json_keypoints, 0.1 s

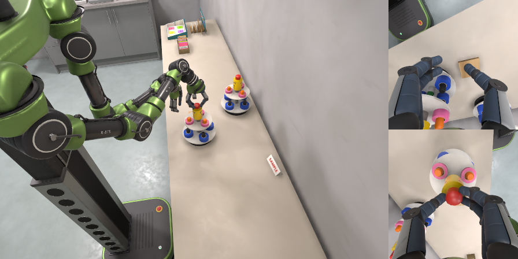R 511 273 246, -1 0 -100, -99 13 1, 23, tips 0 -21 144, 12 19 146, -12 20 146. L 405 412 131, 0 0 -100, 47 88 0, 41, tips 0 30 146, 12 -29 147, -12 -28 146. Base. Camera 438 -641 1044, 3 68 -73, 99 -13 -7
{"right": {"points": [512.3, 272.7, 366.2, 532.3, 269.9, 245.9, 489.4, 275.7, 246.4], "thumb": [0.0, -21.0, 144.3], "index": [11.5, 18.5, 145.7], "middle": [-11.5, 20.2, 146.1]}, "left": {"points": [404.9, 411.8, 251.2, 419.2, 438.9, 131.2, 390.4, 385.2, 131.2], "thumb": [0.0, 29.6, 145.8], "index": [11.5, -28.8, 147.1], "middle": [-11.5, -28.0, 146.1]}, "base": [0.0, 0.0, 0.000]}

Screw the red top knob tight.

{"right": {"points": [511.7, 273.6, 366.3, 521.7, 263.6, 246.3, 500.4, 282.5, 246.3], "thumb": [0.0, -10.5, 141.3], "index": [11.5, 11.0, 143.8], "middle": [-11.5, 10.6, 144.0]}, "left": {"points": [405.1, 411.4, 251.3, 419.4, 438.4, 131.4, 390.7, 384.9, 131.3], "thumb": [0.0, 29.5, 145.0], "index": [11.5, -28.7, 147.1], "middle": [-11.5, -28.1, 146.1]}}
